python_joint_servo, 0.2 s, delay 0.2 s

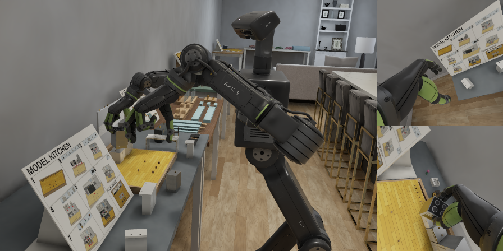R joints 89 31 -88 88 76 -55 21, 576 -50 153, 1 1 -100, 77 63 2, 45, tips 15 15 124, 24 75 125, 6 75 125, -10 43 56, -22 42 50. L joints 95 109 -58 116 93 -89 18, 300 499 317, -1 0 -100, -98 -17 1, 73, tips 15 -3 125, 24 -91 126, 7 -91 125, -10 -40 66, -21 -39 60. Torso joints 457. Base. Camera 90 1333 598, 13 -95 -28, -99 -15 4
right.servo_j([1.549, 0.539, -1.538, 1.528, 1.324, -0.963, 0.371])
right.gripper.move(0.045)
right.move_thumb(0.015, 0.015, 0.124)
right.move_index(0.024, 0.075, 0.125)
right.move_middle(0.006, 0.075, 0.125)
right.move_ring(-0.010, 0.043, 0.056)
right.move_little(-0.022, 0.042, 0.050)
left.servo_j([1.662, 1.898, -1.020, 2.031, 1.628, -1.545, 0.318])
left.gripper.move(0.073)
left.move_thumb(0.015, -0.003, 0.125)
left.move_index(0.024, -0.091, 0.126)
left.move_middle(0.007, -0.091, 0.125)
left.move_ring(-0.010, -0.040, 0.066)
left.move_little(-0.021, -0.039, 0.060)
torso.move(0.457)
base.move(0.000, 0.000, 0.000)

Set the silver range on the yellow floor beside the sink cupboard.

right.servo_j([1.576, 0.480, -1.557, 1.538, 1.183, -1.040, 0.667])
right.gripper.move(0.030)
right.move_thumb(0.016, 0.038, 0.120)
right.move_index(0.023, 0.064, 0.123)
right.move_middle(0.005, 0.063, 0.122)
right.move_ring(-0.010, 0.044, 0.055)
right.move_little(-0.021, 0.042, 0.050)
left.servo_j([1.662, 1.899, -1.020, 2.031, 1.629, -1.545, 0.317])
left.move_middle(0.006, -0.091, 0.125)
